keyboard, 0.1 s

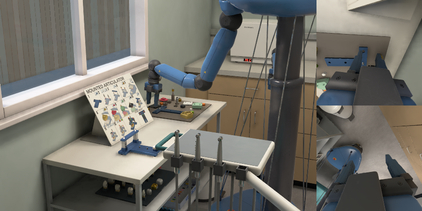R 771 680 2658, 0 100 0, 82 0 57, 94. L -41 691 2339, -8 100 4, -85 -8 53, 41. Base. Camera 1563, 0 29 96, 100 1 0

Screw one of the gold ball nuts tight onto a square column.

L> a7 f3 w13 k1 l1
